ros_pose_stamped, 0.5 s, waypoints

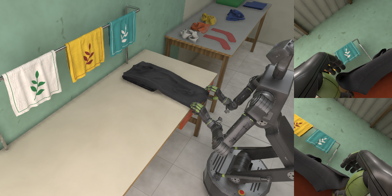R 434 -104 797, 97 14 -21, 21 3 98, 55, tips 15 12 124, 21 82 125, 4 83 125, -13 84 122, -28 83 109. L 445 120 797, 97 -13 -20, -20 3 -98, 56, tips 15 -11 124, 21 -82 126, 4 -83 125, -13 -83 121, -27 -85 109. Base. Camera 36 1438 1968, 40 -66 -63, -84 -54 3
right_pose: {position: {x: 0.4344, y: -0.1037, z: 0.7972}, orientation: {x: 0.509, y: 0.587, z: 0.476, w: 0.412}}
right_gripper: {position: 0.0552}
right_thumb: {thumb_x: 0.0148, thumb_y: 0.0120, thumb_z: 0.1241}
right_index: {index_x: 0.0211, index_y: 0.0819, index_z: 0.1251}
right_middle: {middle_x: 0.0041, middle_y: 0.0826, middle_z: 0.1248}
right_ring: {ring_x: -0.0128, ring_y: 0.0835, ring_z: 0.1219}
right_little: {little_x: -0.0277, little_y: 0.0830, little_z: 0.1091}
left_pose: {position: {x: 0.4447, y: 0.1205, z: 0.7969}, orientation: {x: -0.510, y: 0.585, z: -0.475, w: 0.415}}
left_gripper: {position: 0.0563}
left_thumb: {thumb_x: 0.0151, thumb_y: -0.0113, thumb_z: 0.1243}
left_index: {index_x: 0.0212, index_y: -0.0824, index_z: 0.1255}
left_middle: {middle_x: 0.0041, middle_y: -0.0828, middle_z: 0.1253}
left_ring: {ring_x: -0.0127, ring_y: -0.0834, ring_z: 0.1214}
left_little: {little_x: -0.0270, little_y: -0.0852, little_z: 0.1095}
base: {forward: 0.0000, left: 0.0000, turn_left: 0.000}

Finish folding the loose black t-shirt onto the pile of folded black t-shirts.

right_pose: {position: {x: 0.4348, y: -0.1033, z: 0.8032}, orientation: {x: 0.509, y: 0.587, z: 0.476, w: 0.412}}
right_gripper: {position: 0.0407}
right_thumb: {thumb_x: 0.0149, thumb_y: 0.0195, thumb_z: 0.1241}
right_index: {index_x: 0.0211, index_y: 0.0742, index_z: 0.1251}
right_middle: {middle_x: 0.0042, middle_y: 0.0747, middle_z: 0.1249}
right_ring: {ring_x: -0.0127, ring_y: 0.0742, ring_z: 0.1219}
right_little: {little_x: -0.0278, little_y: 0.0720, little_z: 0.1090}
left_pose: {position: {x: 0.4453, y: 0.1207, z: 0.8027}, orientation: {x: -0.510, y: 0.585, z: -0.475, w: 0.415}}
left_gripper: {position: 0.0413}
left_thumb: {thumb_x: 0.0152, thumb_y: -0.0186, thumb_z: 0.1243}
left_index: {index_x: 0.0212, index_y: -0.0734, index_z: 0.1255}
left_middle: {middle_x: 0.0042, middle_y: -0.0735, middle_z: 0.1253}
left_ring: {ring_x: -0.0127, ring_y: -0.0741, ring_z: 0.1214}
left_little: {little_x: -0.0275, little_y: -0.0775, little_z: 0.1095}
